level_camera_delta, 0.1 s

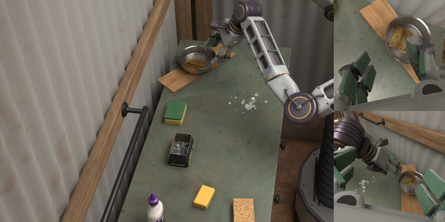R 203 1119 1748, -65 34 -68, -58 36 73, 112. L 80 1302 1622, -49 86 18, -24 -33 91, 67. Camera 1434, -5 70 71, 100 8 0

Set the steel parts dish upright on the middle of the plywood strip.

R500500500 L507483497500500500501
